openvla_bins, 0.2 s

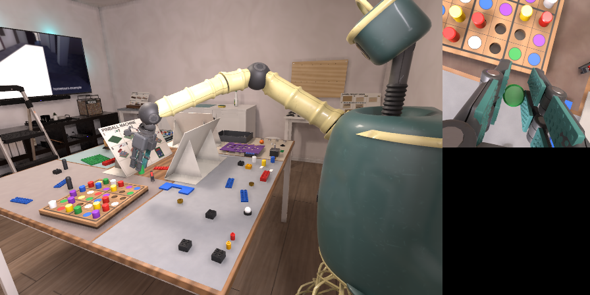R -347 69 954, -34 85 40, 34 -29 90, 23. Base. Camera 520, -3 -95 -30

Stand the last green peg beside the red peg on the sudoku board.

93 144 126 128 125 131 36 128 128 128
